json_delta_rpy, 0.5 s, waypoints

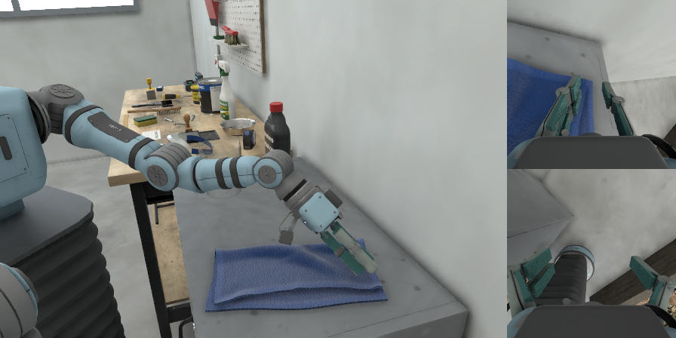R 553 -212 965, 0 0 -100, 0 -100 0, 120. L 723 272 961, 75 0 -66, 46 -71 53, 36. Camera 835 -284 1391, -47 79 -41, 87 49 -5

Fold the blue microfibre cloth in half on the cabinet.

{"right": {"position": {"x": -0.1, "y": 0.3, "z": -0.1}}, "left": {"position": {"x": -4.4, "y": 0.5, "z": 15.0}}}
